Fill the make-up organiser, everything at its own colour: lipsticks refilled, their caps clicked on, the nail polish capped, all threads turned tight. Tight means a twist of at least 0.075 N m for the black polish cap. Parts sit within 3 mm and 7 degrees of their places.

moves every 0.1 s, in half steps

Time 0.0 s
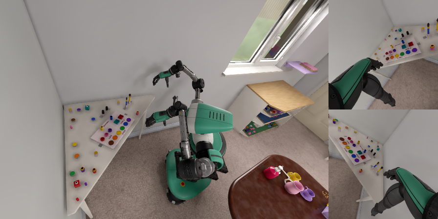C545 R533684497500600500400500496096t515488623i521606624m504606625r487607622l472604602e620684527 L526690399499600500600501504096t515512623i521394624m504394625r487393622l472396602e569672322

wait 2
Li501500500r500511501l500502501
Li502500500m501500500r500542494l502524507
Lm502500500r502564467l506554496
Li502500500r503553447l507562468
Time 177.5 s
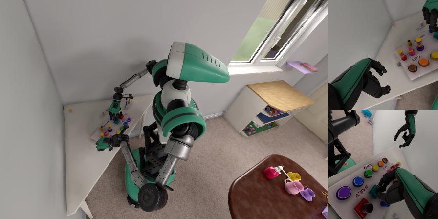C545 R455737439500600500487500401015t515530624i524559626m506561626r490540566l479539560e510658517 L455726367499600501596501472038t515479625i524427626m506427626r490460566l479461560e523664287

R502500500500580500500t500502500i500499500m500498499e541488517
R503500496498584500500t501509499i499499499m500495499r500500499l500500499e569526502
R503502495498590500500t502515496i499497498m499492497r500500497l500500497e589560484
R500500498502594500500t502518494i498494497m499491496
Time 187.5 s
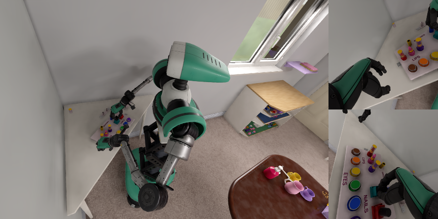C545 R455738439500600499415499447011t515532624i523555625m506561625r490541557l478541551e526665517 L455726367499600501596501472038t515479625i524427626m506427626r490460566l479461560e523664287

R500500500500526500500
R500500500500526500500
R500500500500526500500
R500500500502526500500
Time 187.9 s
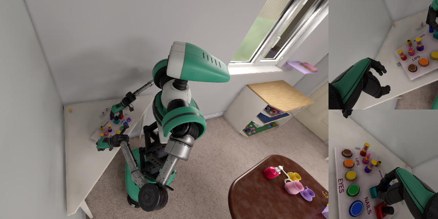C545 R455738439499600498407499464011t514532624i523555624m506561625r490542556l478542551e532671513 L455726367499600501596501472038t515479625i524427626m506427626r490460566l479461560e523664287

R502500500502526500500
R502498500500526500500
R500498500500526500500
R500500500500524500500i500498499m499490495r500501499
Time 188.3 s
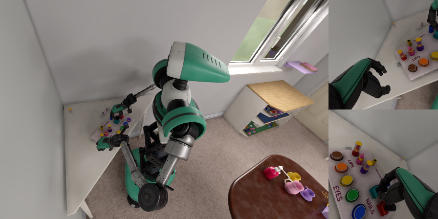C545 R455738439499600498401499483011t514532624i523555624m506561625r490542556l478542551e537677507 L455726367499600501596501472038t515479625i524427626m506427626r490460566l479461560e523664287

R500500500502516500500
R500500500502510500500
R500500500500510500500
R500500500500510500500
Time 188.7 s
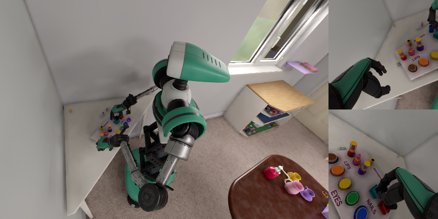C545 R455738439499600499400499491011t515532624i524555624m506561625r490543556l478542551e539680504 L455726367499600501596501472038t515479625i524427626m506427626r490460566l479461560e523664287

R500498500500508500500
R500498500500510500500
R500500500500518500500
R502500500500524500500
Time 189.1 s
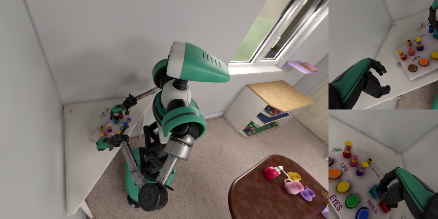C545 R455738439499600499400499500011t514532624i524555624m506561625r490543556l478542551e541682500 L455726367499600501596501472038t515479625i524427626m506427626r490460566l479461560e523664287

R502500500500526500500
R500500500500528500500t501514496
R500500500500528500500t501516495i499497499m500488495
R500500500502524498500t502518494i499496499m500487494
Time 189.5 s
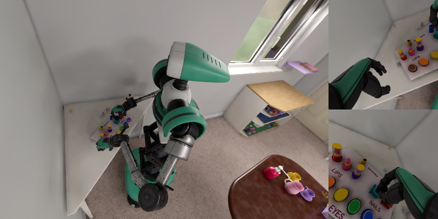C545 R455738440499600498402499522010t513533624i523554624m506562625r490543556l478542551e544687493 L455726367499600501596501472038t515479625i524427626m506427626r490460566l479461560e523664287

R500500500502516498500t503519494m499486494
R500498500500510500500m499485493
R500500500500508500500t504520493
R500500500500510500500
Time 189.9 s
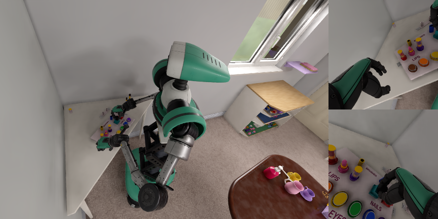C545 R455738440499600499405499530010t512533624i523554624m506562625r490543556l478542551e544689489 L455726367499600501596501472038t515479625i524427626m506427626r490460566l479461560e523664287

R502500500500510500500
R502500500500508500500
R500500500500508500500
R500500500500510500500
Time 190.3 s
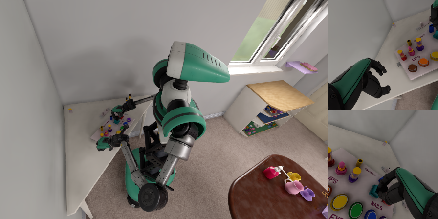C545 R455738440499600499407499536010t512533624i523554624m507562625r490543556l478542551e545691487 L455726367499600501596501472038t515479625i524427626m506427626r490460566l479461560e523664287

R502500500500510500500t506520493i499497499m499484492
R502500500500508500500
R500500500500508500500
R500498500500510498500
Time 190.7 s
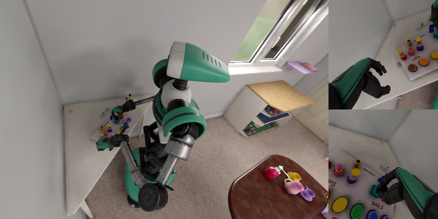C545 R455738440499600499409499542010t512533624i523554624m508562625r490543556l478542551e545692485 L455726367499600501596501472038t515479625i524427626m506427626r490460566l479461560e523664287

R500498500500510498500
R500500500500510500500
R500500500500510500500
R500498500500508500500t507520493m498483492
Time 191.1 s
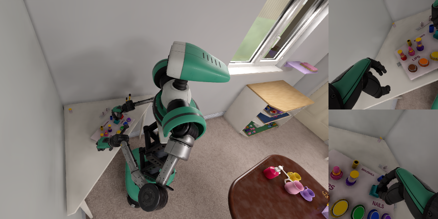C545 R455738440499600499412500548010t512533624i523553624m508562625r490543556l478542551e545693482 L455726367499600501596501472038t515479625i524427626m506427626r490460566l479461560e523664287

R500498500500508500500
R502500500500510500500
R502500500500510500500
R500500500500496500500
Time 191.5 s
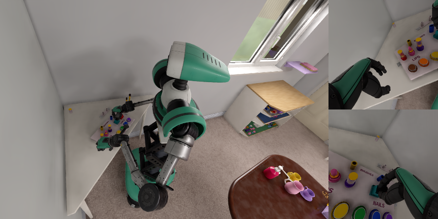C545 R455738440499600498415500552010t512533624i523553624m508562625r490543556l478542551e545694479 L455726367499600501596501472038t515479625i524427626m506427626r490460566l479461560e523664287

Rt508520493
hold
hold
hold
R500498500500508500500i500498500m498483492
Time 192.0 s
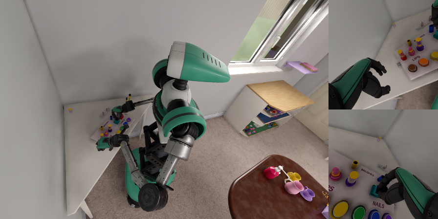C545 R455738440499600499413500549010t514533624i523553624m508562625r490543556l478542551e545693481 L455726367499600501596501472038t515479625i524427626m506427626r490460566l479461560e523664287

R500498500500514500500
R500500500500514500500
R502500500500514500500
hold
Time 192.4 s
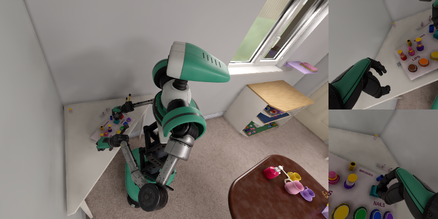C545 R455738440499600498418500557009t514533624i524553625m508562625r490543556l478542551e545695477 L455726367499600501596501472038t515479625i524427626m506427626r490460566l479461560e523664287

hold
R500500500500486500500t506515495i499499499m498486494
R500500500500472500500t502505499i500499500m499495498
R500500500500478500500t499500500i500501500m500501500
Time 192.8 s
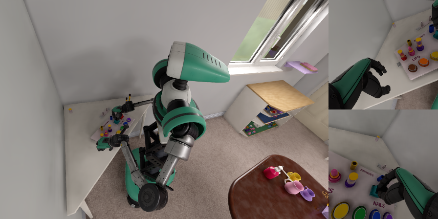C545 R455738439499600499413500550010t515533624i524554625m507562625r490543556l478542551e545694480 L455726367499600501596501472038t515479625i524427626m506427626r490460566l479461560e523664287

Rt499499500i500501500m501502500
R500498500t499498500i500502500m501502500
Rt500498500i500503500m500502500
Rt500495500i500508500m500505500r500499501l500499501
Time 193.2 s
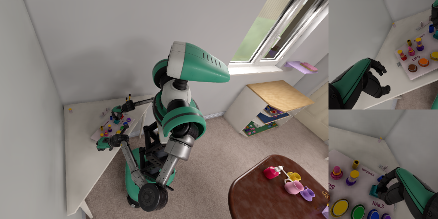C545 R455738440499600499412500547015t514530624i524555625m508565626r490543556l478542551e546693481 L455726367499600501596501472038t515479625i524427626m506427626r490460566l479461560e523664287

R500496500t500498500m499502500r500499502
R500482500t501493500i500512501m499506500r500498506l501497503
R499466504t501496500m499503499r500499505l501497504
R504452519502496500500t501496500i500507500l501499505
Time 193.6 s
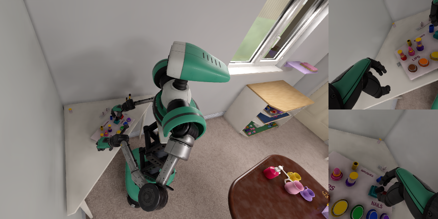C545 R455734440499600498412500547029t515525624i524567625m507570626r490541560l479539554e545693482 L455726367499600501596501472038t515479625i524427626m506427626r490460566l479461560e523664287

R508448539504492499500i500503500r500500502l500500504e506480540
R514458568508490500500r500500502e517462563
R520470590510486500500l500500502
R522478599510484500500r500500502l500500502
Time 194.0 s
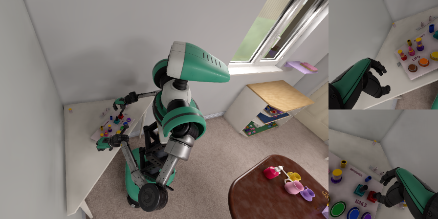C545 R458726453499600504408497540032t515523624i524570625m507570625r490541563l478539558e550685493 L455726367499600501596501472038t515479625i524427626m506427626r490460566l479461560e523664287

R522478599510484500500r500500502
R522478599512484501500
R520476598512484501500r500500502
R517478595510484500500r500499501
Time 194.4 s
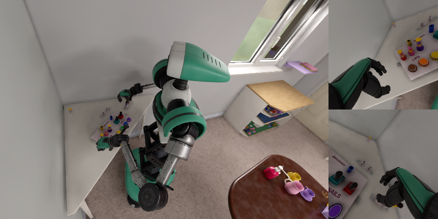C545 R462722471498599510405495529032t515523624i524570625m507570625r490541565l478539559e560668507 L455726367499600501596501472038t515479625i524427626m506427626r490460566l479461560e523664287

R516480587510486500500e559448502
R515492566508490500500e554482477
R512504541506494501500e538504467
R504508519504498501500e522514472
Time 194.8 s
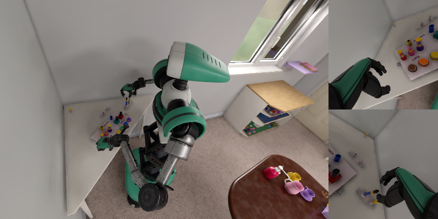C545 R465719488496599516402493520032t515523624i524570625m507570625r490540566l478539559e571662504 L455726367499600501596501472038t515479625i524427626m506427626r490460566l479461560e523664287

R501508504e511518478
Re504512489
hold
hold
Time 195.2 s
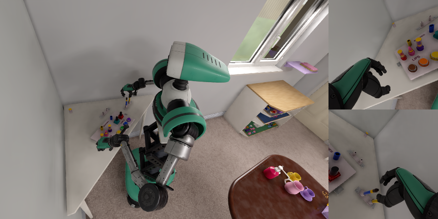C545 R465720489496598517402493520032t515523624i524570625m507570625r490540566l478539559e572664502 L455726367499600501596501472038t515479625i524427626m506427626r490460566l479461560e523664287

hold
R502510500e504508491
R502520500e506516481
R500532500e506526471
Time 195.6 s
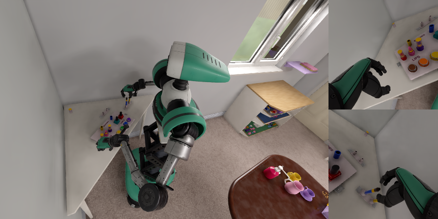C545 R465723489496598517402493520032t515523624i524570625m507570625r490540566l478539559e573666500 L455726367499600501596501472038t515479625i524427626m506427626r490460566l479461560e523664287

R498540498t500502500i500497500m499498500e503526474
R500546498t500504500i500496500m499496500
R500544500t500504500i500496500
R500540500m500499500
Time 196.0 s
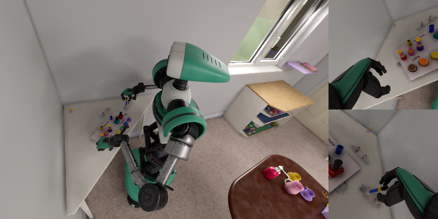C545 R465732489497598517402493520025t515527624i524566625m506567625r490540566l478539559e573670495 L455726367499600501596501472038t515479625i524427626m506427626r490460566l479461560e523664287

R500536500t501508498i499496499m500497499r500500498l501500498
R500526500t500503500i500495500m500496500r500500501l501500500
R500516500t500503500i500495500r500500501
Ri500496500m500497501l500500501
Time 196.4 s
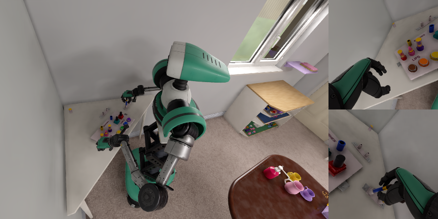C545 R465737489496598517402493520016t515531624i524561625m506563625r490540566l479539559e572672494 L455726367499600501596501472038t515479625i524427626m506427626r490460566l479461560e523664287

Rt500502501i500495500m500496501
R500500500t500503500i500495500m500496500
Rt500504500i500495500m500495500
Rt500505500i500495500m500495500
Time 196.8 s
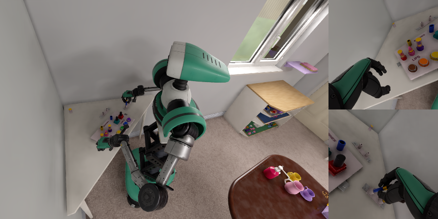C545 R465738489496598517402493520008t515534624i524556625m506559625r490540566l479539559e572672494 L455726367499600501596501472038t515479625i524427626m506427626r490460566l479461560e523664287

R500496500i500495500m500495500
R500486500t500499500i500497500m500495500
R500472500t500502499m500499499
R500462500t501511497i499496498m500497498r500500499l500500499
